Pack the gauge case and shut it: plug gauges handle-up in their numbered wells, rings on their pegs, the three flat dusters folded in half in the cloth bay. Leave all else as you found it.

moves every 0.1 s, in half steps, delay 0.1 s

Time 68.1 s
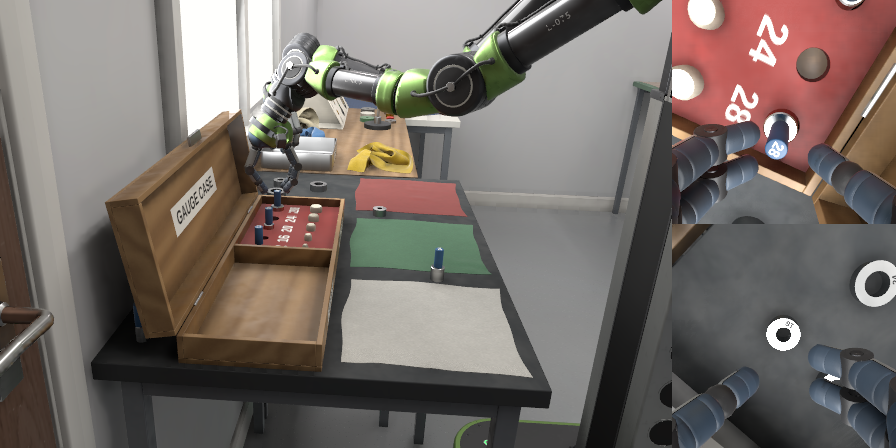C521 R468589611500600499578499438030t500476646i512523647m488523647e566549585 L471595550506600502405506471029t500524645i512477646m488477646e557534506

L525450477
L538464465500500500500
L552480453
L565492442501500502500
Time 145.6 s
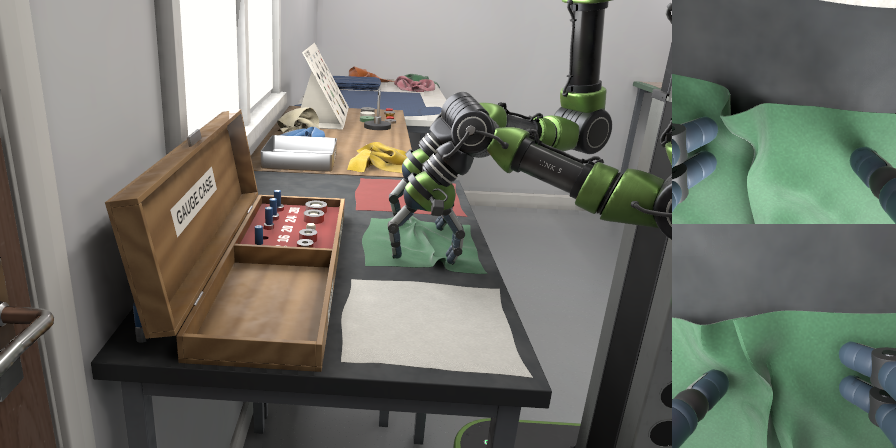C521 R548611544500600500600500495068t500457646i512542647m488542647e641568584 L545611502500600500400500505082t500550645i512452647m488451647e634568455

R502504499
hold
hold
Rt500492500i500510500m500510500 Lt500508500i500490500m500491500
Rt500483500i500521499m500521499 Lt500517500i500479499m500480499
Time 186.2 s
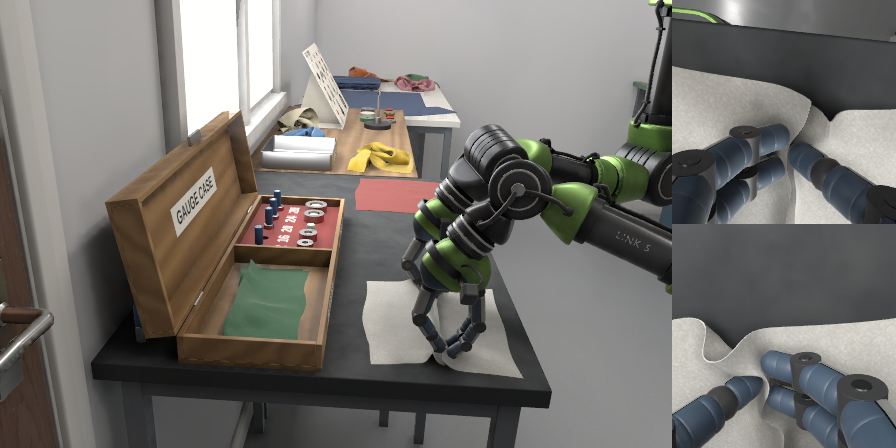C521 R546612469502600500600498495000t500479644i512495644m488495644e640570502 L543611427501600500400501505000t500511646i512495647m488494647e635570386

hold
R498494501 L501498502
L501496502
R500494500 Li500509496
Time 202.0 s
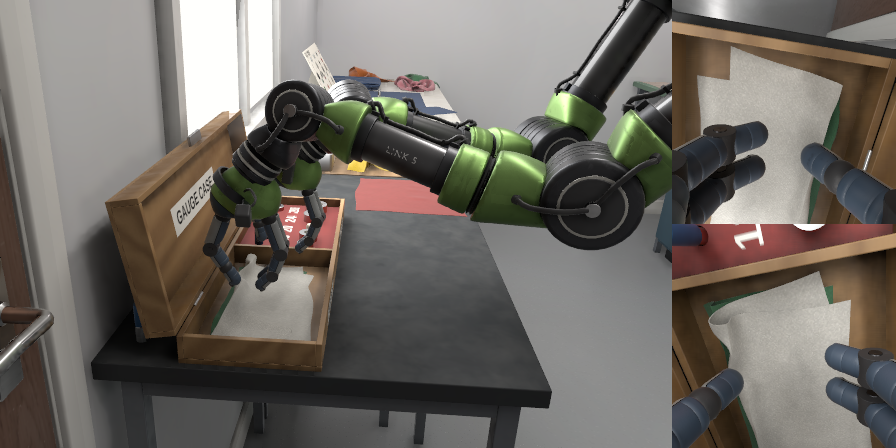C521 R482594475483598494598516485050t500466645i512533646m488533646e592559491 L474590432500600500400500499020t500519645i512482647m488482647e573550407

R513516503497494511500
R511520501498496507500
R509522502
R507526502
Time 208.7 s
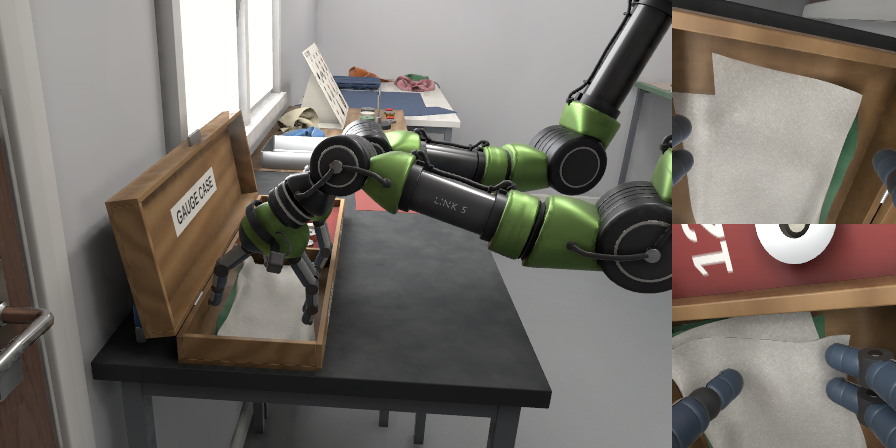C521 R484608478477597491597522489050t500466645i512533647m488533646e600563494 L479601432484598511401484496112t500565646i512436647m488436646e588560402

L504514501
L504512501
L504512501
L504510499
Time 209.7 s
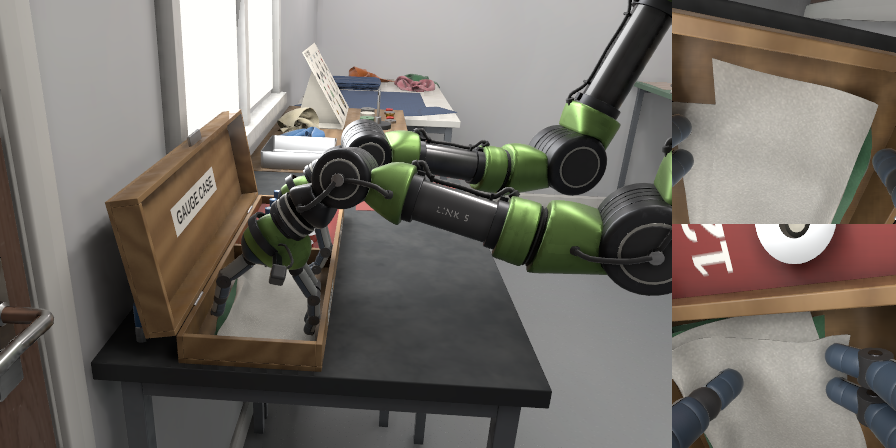C521 R484608478477597491597522489050t500466645i512533647m488533646e600563494 L479605432484598511401484496112t500565646i512436647m488436646e589560401

L498504501
L498506501
Ri500501500
L500504500
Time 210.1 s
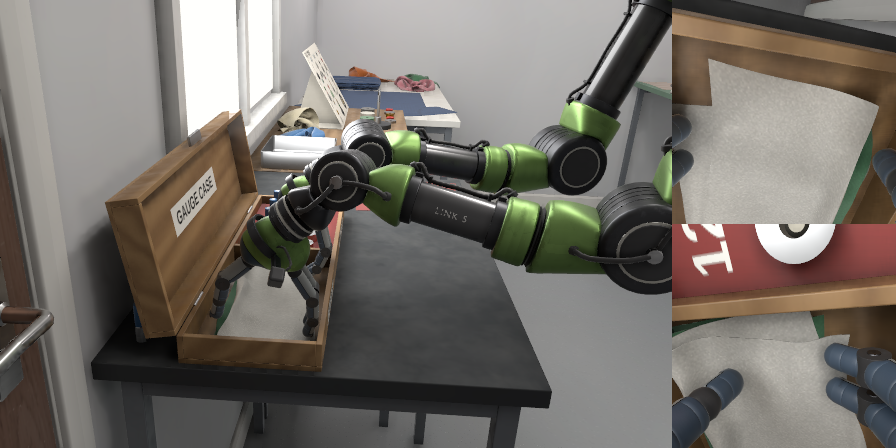C521 R484608478477597491597522489050t500466645i512533647m488533646e600563494 L479606432484598511401484496112t500565646i512436647m488436646e588560401

L500504500
L502504499
hold
hold
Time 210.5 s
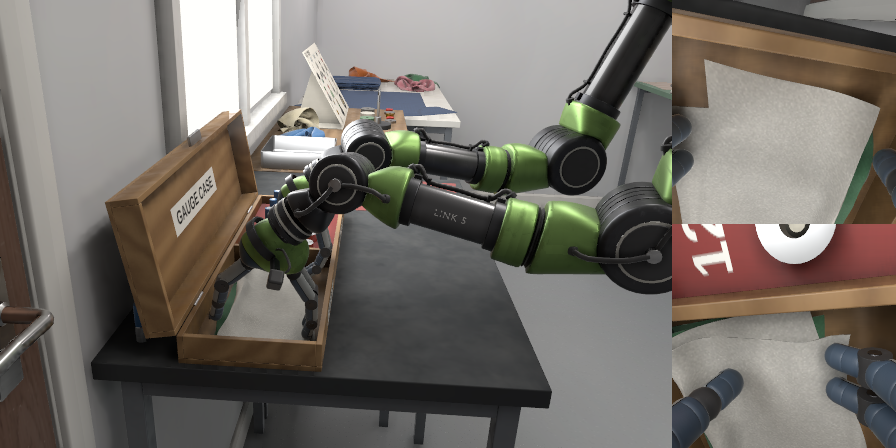C521 R484608478477597491597522489050t500466645i512533647m488533646e600563494 L478607432484598511401484496112t500565646i512436647m488436646e588560401

hold
hold
L502500499
hold
Ri500500499 L502502499
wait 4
R502500499i500500501
L499502498
L499502496
L497502495
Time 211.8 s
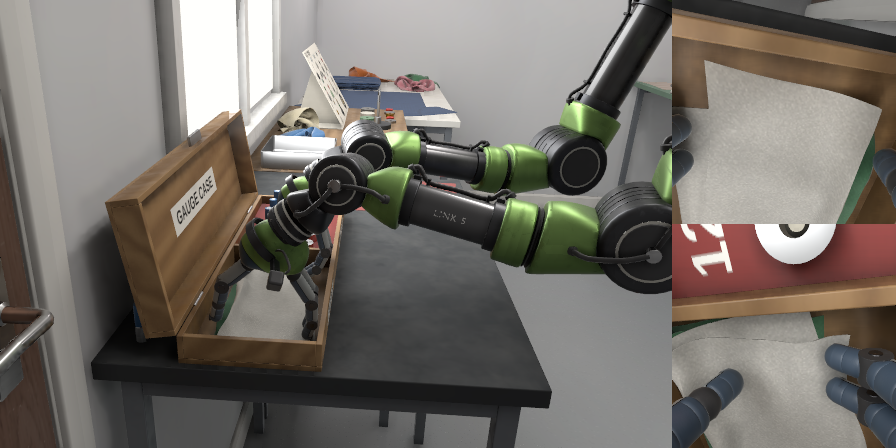C521 R484608478477597491597522489050t500466645i512533646m488533646e600563494 L478607432484598511401484496112t500565646i512436646m488436646e588560401

Ri500501501 L496500493i500500501
R500500500 L496500491
L496500491
L496502491i500502501
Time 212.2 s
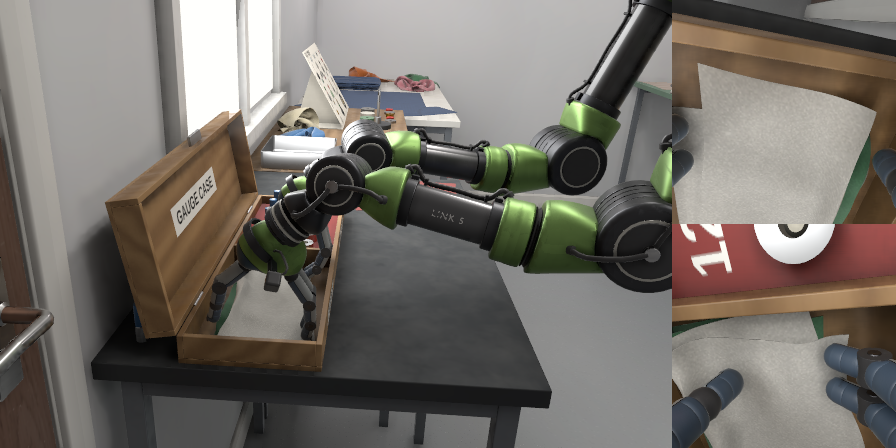C521 R484608478477597491597522489050t500466645i512533647m488533646e600563494 L478607431484598511401484496113t500565646i512434646m488436646e587559401

L496502491
L496502491
L496502491i500504500
L496502493
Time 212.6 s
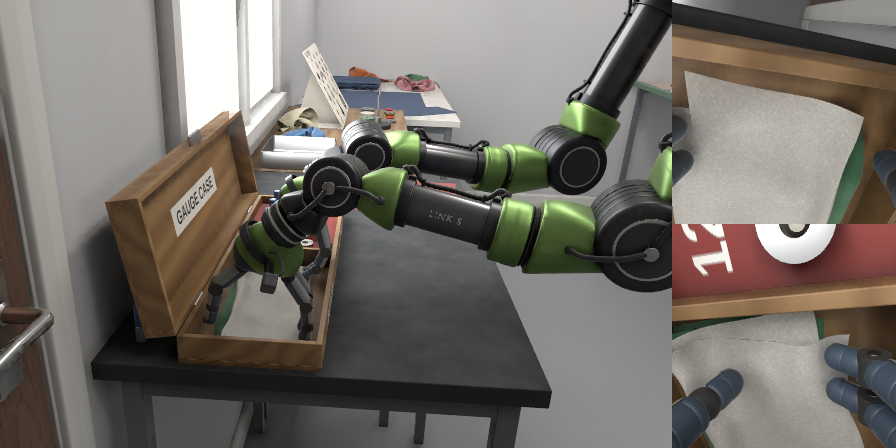C521 R484608478477597491597522489050t500466645i512533647m488533646e599563494 L477607430484598511401485496113t500565646i512434647m488436646e586559401

L496502493
Li500503501
Ri500501500 Li500503501
hold
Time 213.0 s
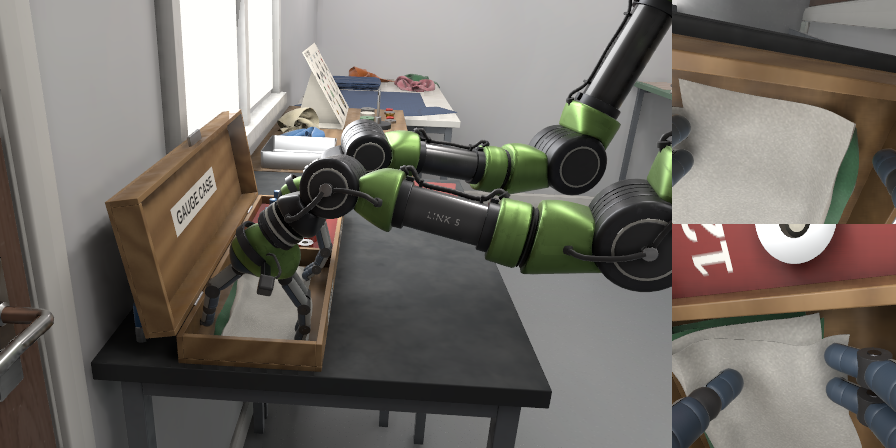C521 R484608478477597491597522489050t500466645i512533647m488533646e599563494 L476607429484598511401485496112t500565646i512436646m488436646e586559401

hold
L501500498
L499500496i500503501
L498500494
L498500492
L498502492
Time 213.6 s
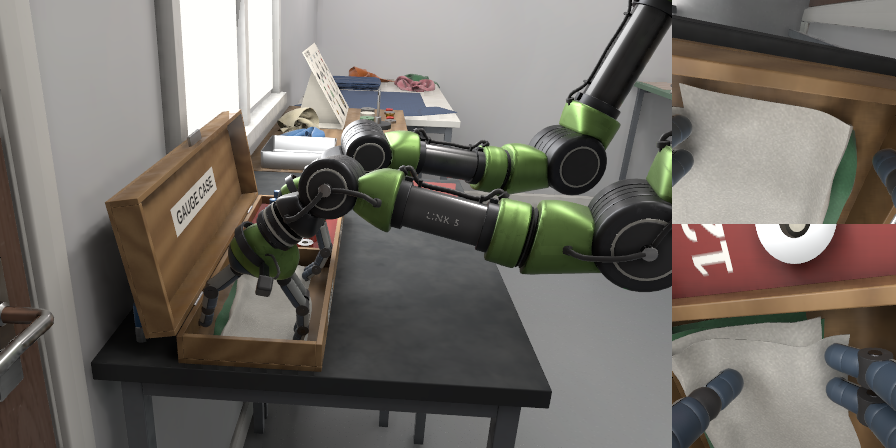C521 R484608478477597491597522489050t500466645i512533647m488533646e599563494 L476607428484598511401485496111t500565646i512437647m488436646e586559401

L498502492i500502501
hold
hold
hold
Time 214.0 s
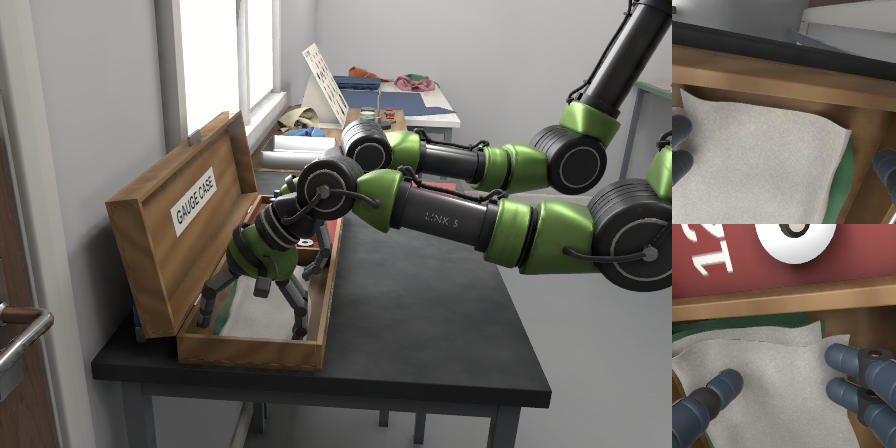C521 R484608478477597491597522489050t500466645i512533646m488533646e600563494 L475607427484598511401485496112t500565646i512436647m488436646e585559400

hold
R502490499t500501500i500500501 L501492498t500494500i500507500m500507500
R502480499t500504500i500497500m500497500 L503480497t500489500i500512500m500512500
R502470499t500508499i500494499m500495500 L506470498t500489500i500511500m500512500
R504464499t500509498i500492498m500493499 L508464500t500490500i500511500m500512500
R508462498t500499500i500499500m500498500 L513462501t500489500i500511500m500512500
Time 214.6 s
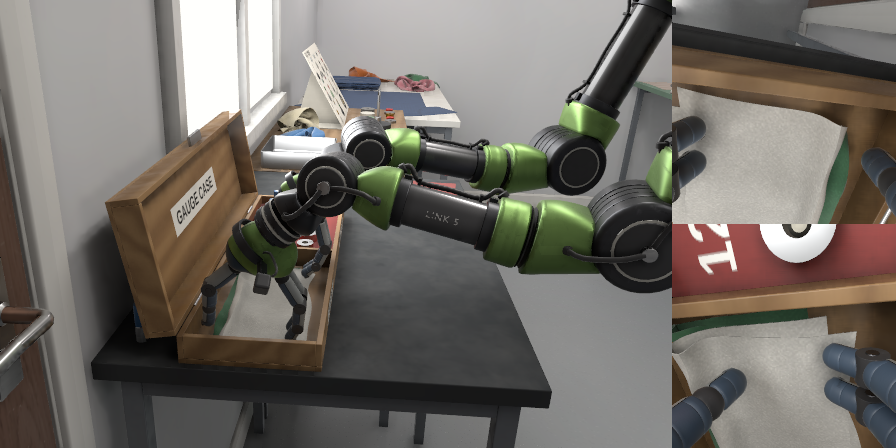C521 R484606478477597491597522489044t500470645i512531647m488531646e600563494 L475605427484598511401484496093t500556646i512446647m488446646e586559400

R512462497t500497501 L516460500t500489500i500511500m500512500
R517456495 L525456502t500489500i500511500m500512500
R525454493 L536454503t500489500i500512500m500512500
R537454490501500498500 L549458504497502497500t500489500i500512500m500511500
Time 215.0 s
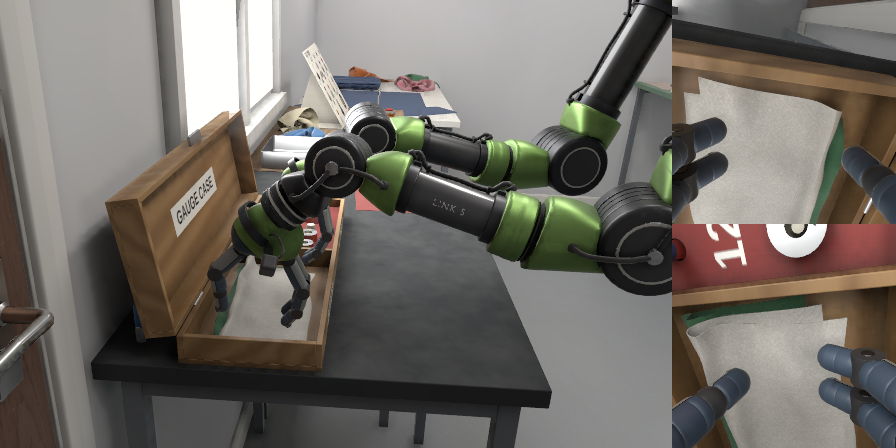C521 R485600478477597491597522489042t500470645i512529646m488529646e600563494 L477599427483598511401484496067t500543646i512458647m488460646e587560400

R548462487502498493500 L563466504494504493500t500495500i500505500m500505500
R562474484505496486500 L578480504493506489500t500494500i500505500m500504500
R574486483507496478500 L590490503490508486500t500497499
R586496480509494473500 L598498503490508484500t500493498i500505499m500505499
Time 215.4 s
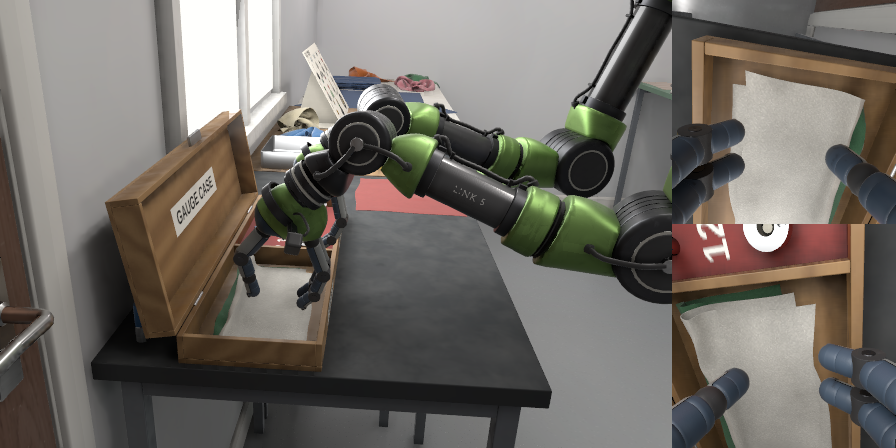C521 R492593476480598492598520490042t500470646i512529647m488529646e603564494 L486593428486599509401486498049t500534646i512468647m488469647e592562400

R591498478511494472500 L602500502487508483500t500497499i500502499m500501500
R596502479510494475500 L604502502487508483500t500499500
R596506481508496477500 L602504502488508485500t500501501
R593510486506498484500 L599508501493506487500i500499501
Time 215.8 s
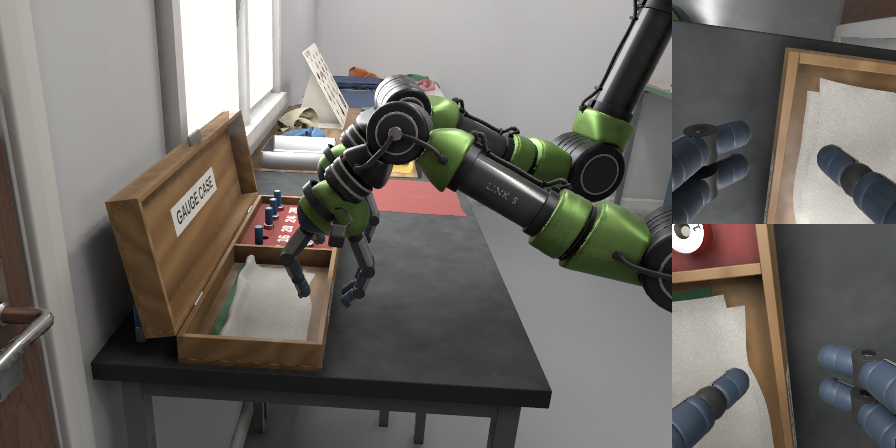C521 R507593473494600497600506494042t500470646i512529647m488529646e608566493 L502593428495600503400495503041t500529645i512471646m488471646e601565399

R591514491 L595512498
R587516494 L592516495
R587518494 L591518493
R583518495 L587518494
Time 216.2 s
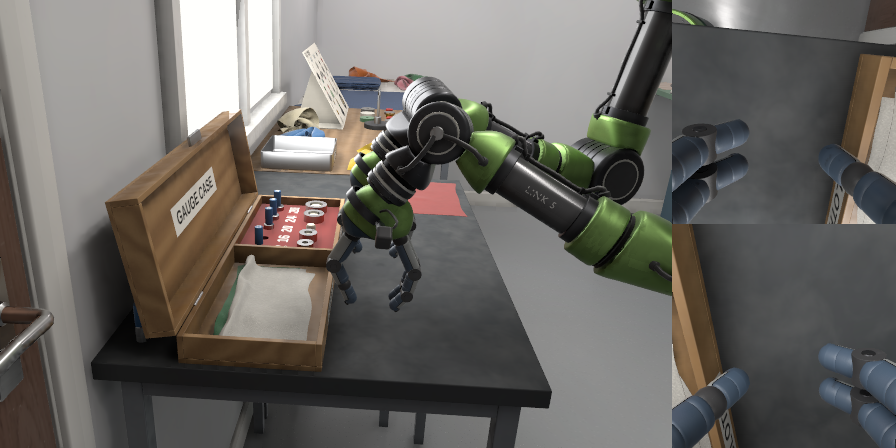C521 R521595471500600500600500495042t500470646i512529647m488529646e617568494 L518595428500600500400500506043t500530646i512470647m488471646e611568396

R580516496 L583518495
R567514495 L571516496
R557512495 L561514496
R543510497 L545510497
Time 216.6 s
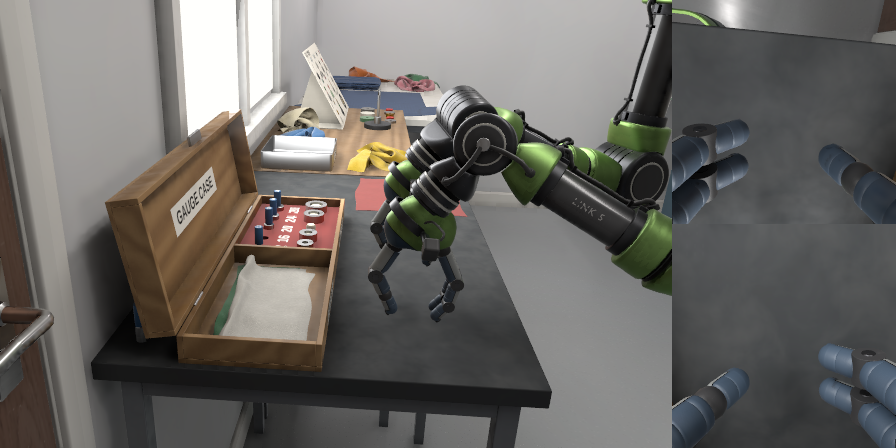C521 R535598470501600500600500495042t500470646i512529647m488529646e630570498 L533598428500600500400500506043t500530646i512470647m488471646e625570391

R531506498 L532506498
hold
R508500500 L510500499
hold
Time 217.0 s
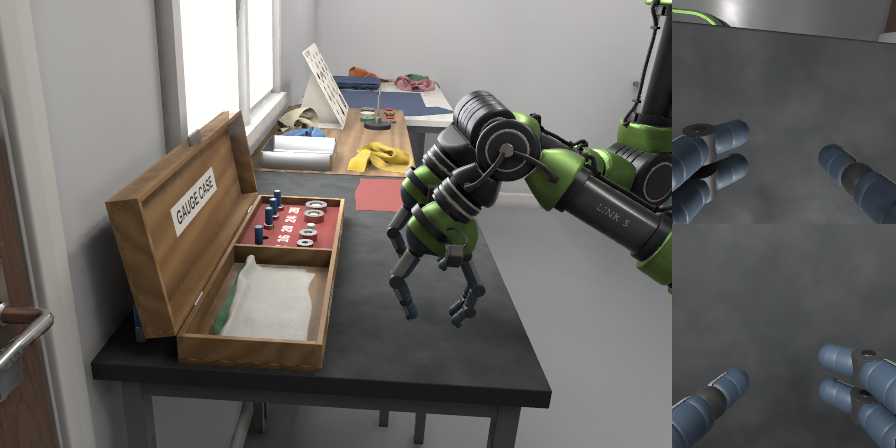C521 R540599470501600500600499495042t500470646i512529647m488529646e634570499 L537599427500600500400500506043t500530646i512470647m488471646e628570389

hold
hold
B500498500
B500494500
L502500501 B500487500
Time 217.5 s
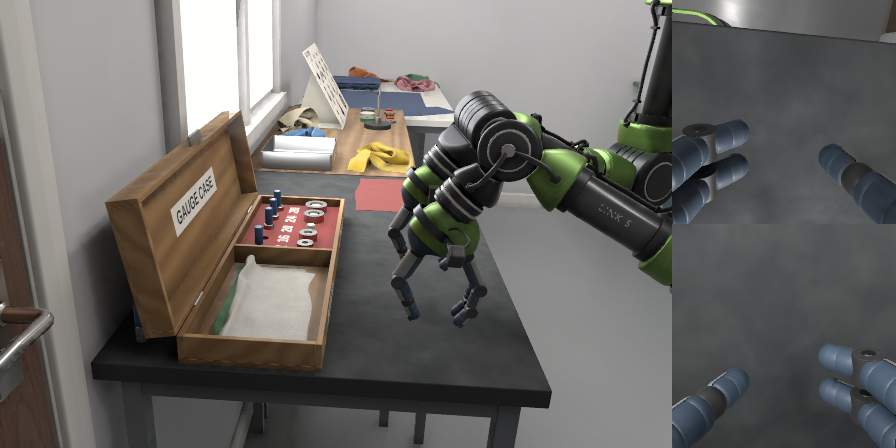C521 R540599470501600500600499495042t500470646i512529647m488529646e634570499 L538599427501600500400501506043t500530646i512470647m488471646e629570389

B500479500
L503500505498500501500 B500471500
B500464500
B500457500
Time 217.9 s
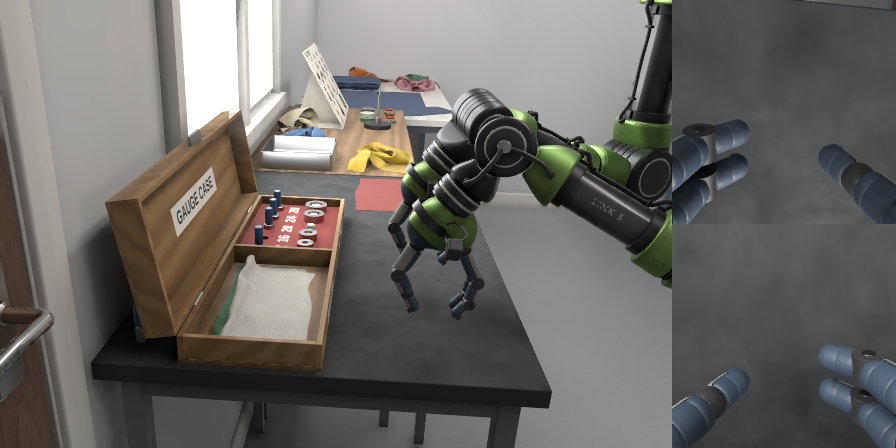C521 R540599478501600500600499495042t500470646i512529647m488529646e634570507 L538600435501600501400501506043t500530646i512470647m488471646e629570397

B500451500
L501498502 B500446499
B500442499
B500438500
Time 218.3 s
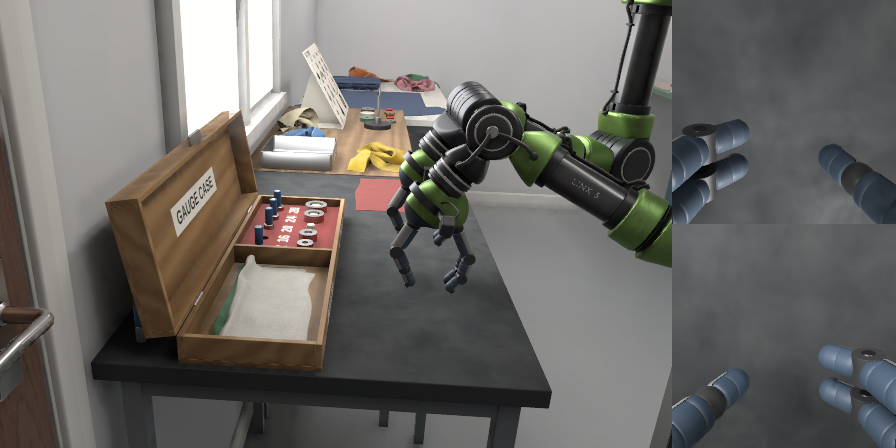C521 R542599498501600500600499495042t500470646i512529647m488529646e635570527 L539600455501600500400501506043t500530646i512470647m488471646e630570417

B500434500
B500430500
B500428499
B500427499
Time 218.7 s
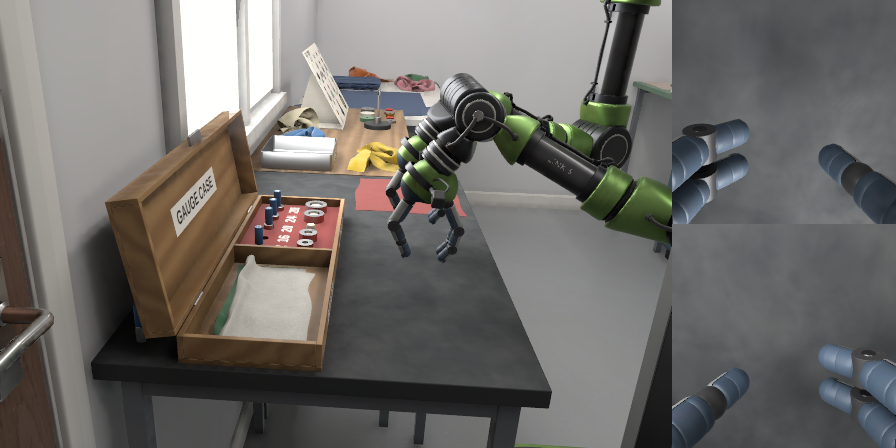C521 R543599526501600500600499495042t500470646i512529647m488529646e637570555 L541600483501600500400501506043t500530646i512470647m488471646e631570445

B500427499
B500427500
B500428500
B500430500
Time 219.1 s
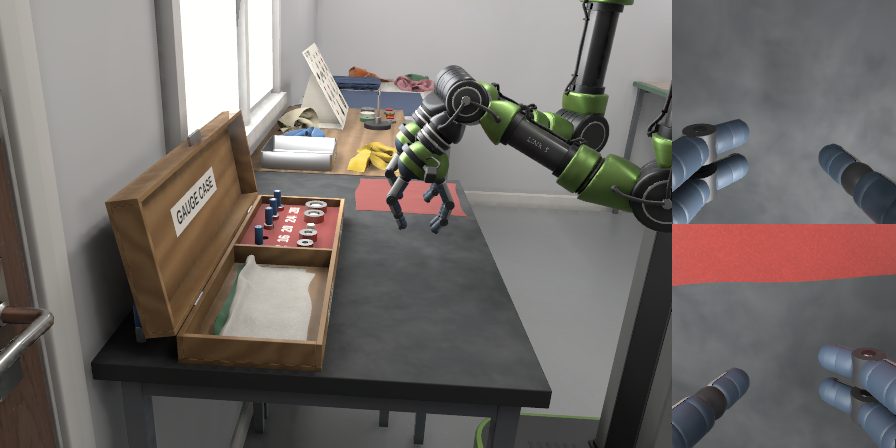C521 R545599557501600500600499494042t500470646i512529647m488529646e639570586 L542599514501600500400501506043t500530646i512470647m488471646e633570476

B500432500
B500435500
B500439499
B500444499
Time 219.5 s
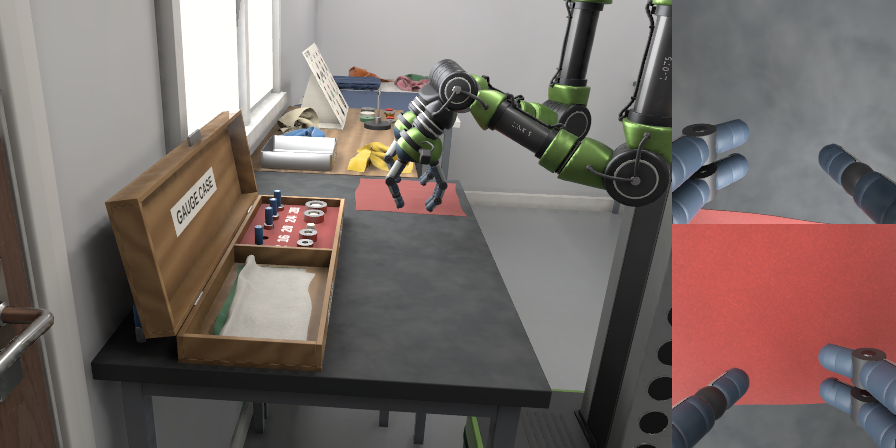C521 R547599589501600500600499494042t500470646i512529647m488529646e641570621 L544599546501600500400501506043t500530646i512470647m488471646e635570511

B500449500
B500455500
B500462500
B500468500
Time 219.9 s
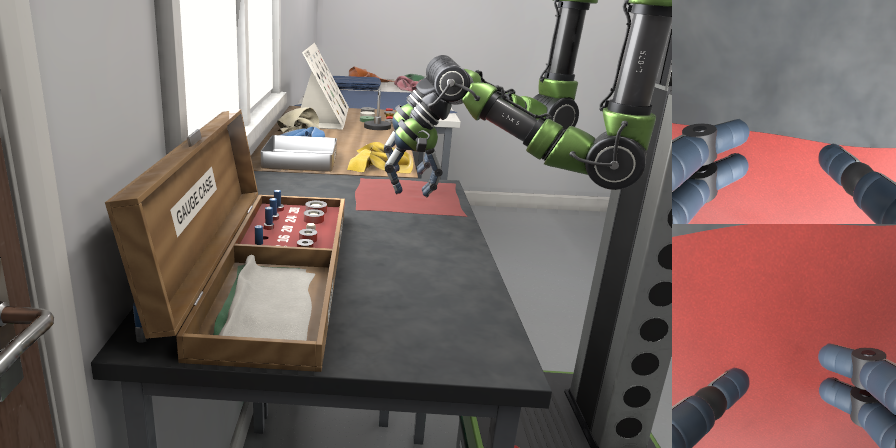C521 R548599608501600500600499494042t500470646i512529647m488529646e642570636 L545599565501600500400501506043t500530646i512470647m488471646e636570527

B500475500
B500482500
B500490500
hold
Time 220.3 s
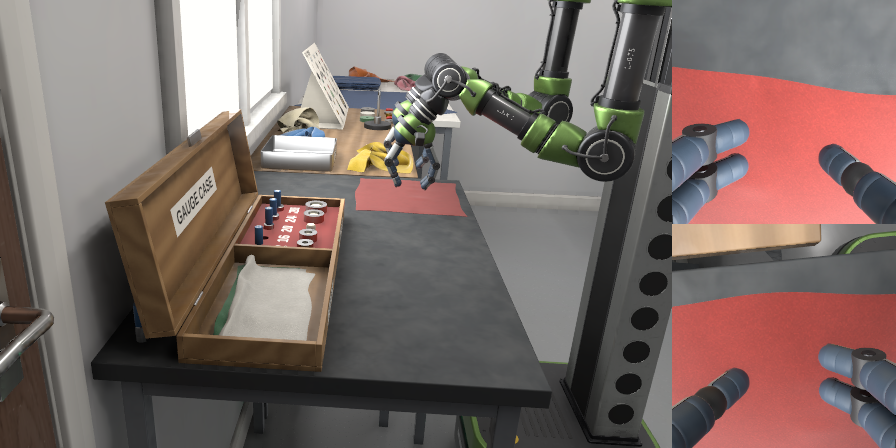C521 R549599620501600500600499494042t500470646i512529647m488529646e642570647 L546599577501600500400501506043t500530646i512470647m488471646e637570538

R503498495
hold
hold
hold
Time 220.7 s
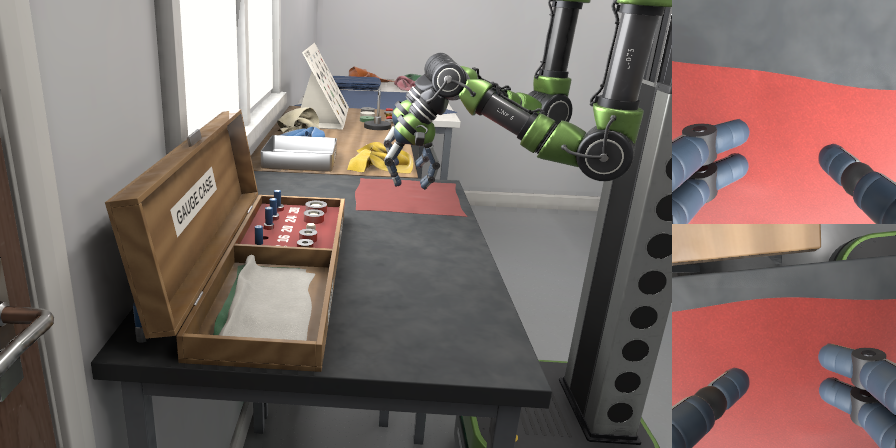C521 R549599620501600500600499494042t500470646i512529647m488529646e643570648 L546600577501600500400501506043t500530646i512470647m488471646e637570538

hold
R502504501 L502504501
R502510499 L502510499
R503518497 L502518499
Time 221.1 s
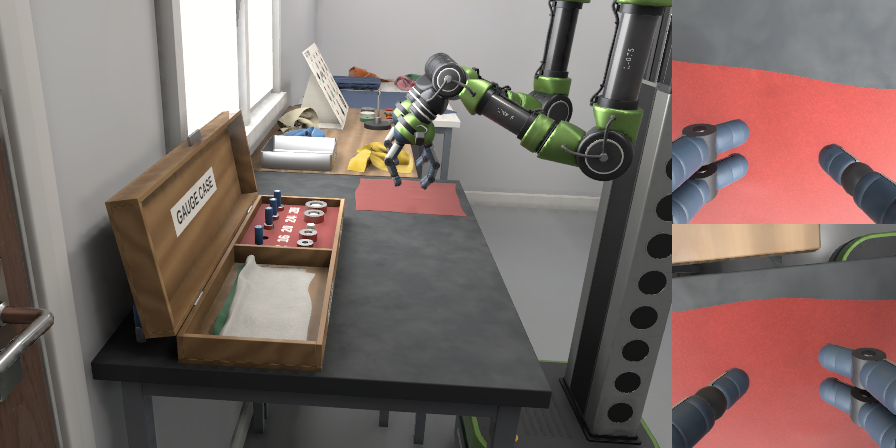C521 R549599620501600500600499494042t500470646i512529647m488529646e643570648 L546600577501600500400501506043t500530646i512470647m488471646e637570538

R504522499 L502522499
R506528498 L502528499
R506530498 L502530501
R504530499 L502530501500498500500
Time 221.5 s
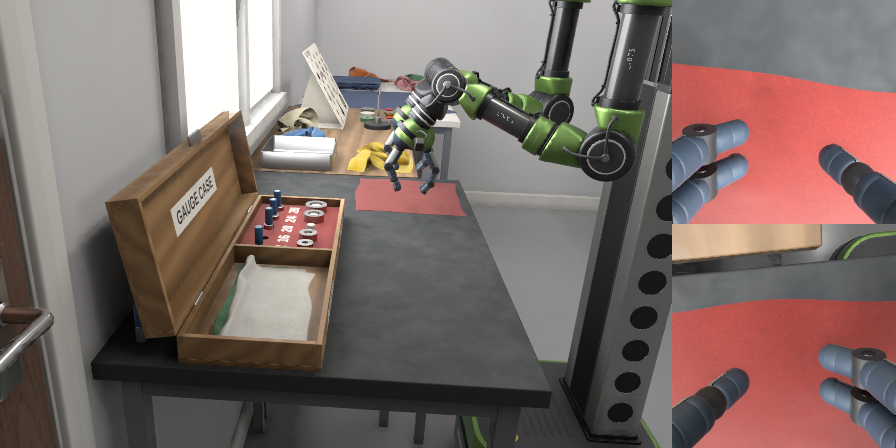C521 R549604620501600500600499494042t500470646i512529647m488529646e644570649 L546604577501600500400501506043t500530646i512470647m488471646e638570538

R504528499 L502526501
R504522499 L502522499
R504518499 L502518499
R502514499 L502514499
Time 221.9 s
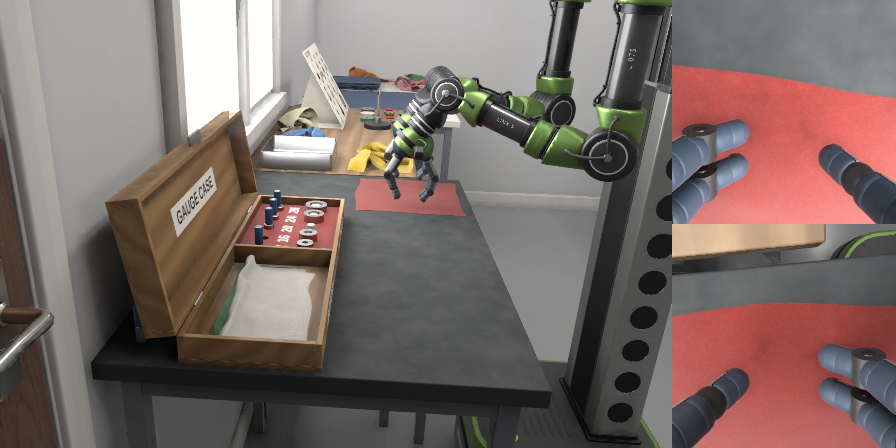C521 R550608620501600500600499494042t500470646i512529647m488529646e645570649 L546608577501600500400501505043t500530646i512470647m488471646e639570538

R502510499 L502512499
R502510499 L502510499
R502508499 L502508499
R502508499 L502506499
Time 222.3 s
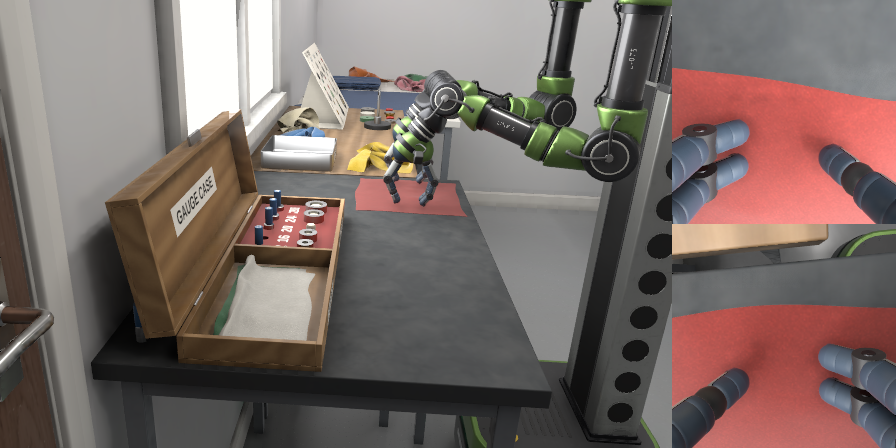C521 R550610619501600500600499494042t500470646i512529647m488529646e646570649 L546610577501600500400501505043t500530646i512470647m488471646e639570537

R502508499500498500500 L502506499
R502508499 L502508499
R502506499
R502504499 L502504499
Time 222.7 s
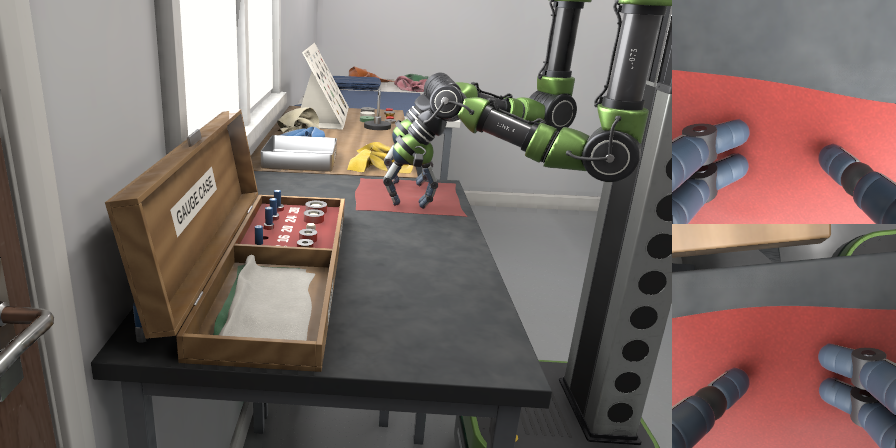C521 R550611619501600500600499495042t500470646i512529647m488529646e646570650 L546611577501600500400501505043t500530646i512470647m488471646e639570537

hold
hold
R504502501t500505500i500495500m500496500 L504502501t500495500i500506500m500505500
R508502500 L506502500
R510502499i500495500m500496500 L508502500t500495500
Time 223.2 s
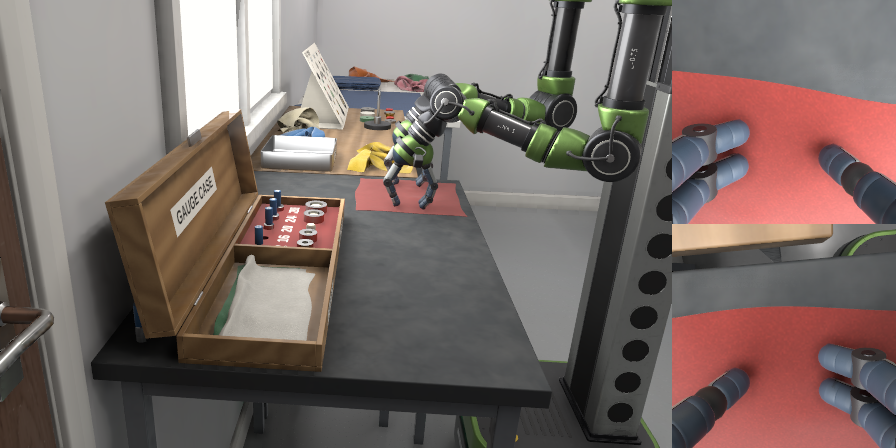C521 R550612619501600500600499495041t500470646i512529647m488528646e646570650 L546612577501600500400501505042t500530646i512471647m488471646e639570537

R512502499t500505500i500495500m500496500 L510502499t500494500i500506500m500505500
R512502499t500501500i500495500m500496500 L510502499i500506499m500505500
R510502499i500495500m500496500 L510502499t500494499i500506499m500505500
R511502501i500495500m500496500 L510504499t500494499i500506499m500505500
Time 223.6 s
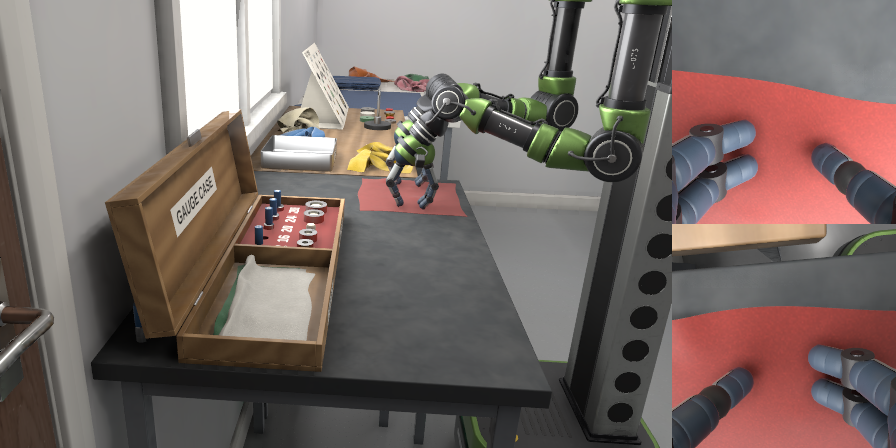C521 R551612619500600500600500495034t500472646i512522647m488523646e647570650 L547612577501600500400501505032t500525646i512475647m488478646e640570537

R513502501i500495500m500496500 L512502499499500498500t500499499i500505500m500505500
R513502501i500495500m500496500 L512502499i500504500m500505500
R512502499i500495500m500496500 L512502499i500504500m500505500
R512502499i500495500m500496500 L512502499i500505500m500505500
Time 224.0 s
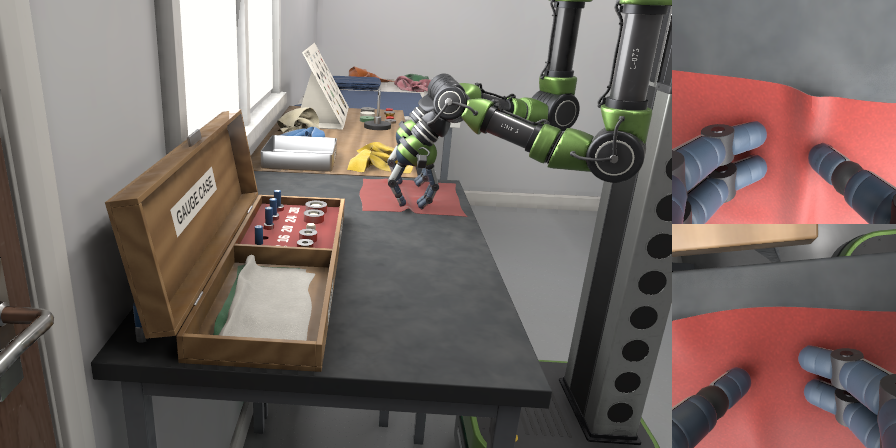C521 R552612619500600500600500495030t500471646i512516647m488518646e648570651 L548612577501600500400501505025t500525645i512482646m488484646e641570536

R512502499i500495500m500496500 L512502499t500500501m500505500
R513502501i500495500m500496500 L512502499i500504500m500505500
R511502501i500495500m500496500 L512502499i500505500m500505500
R511502501t500501499i500495500m500496500 L512504499t500499499i500505500m500505500
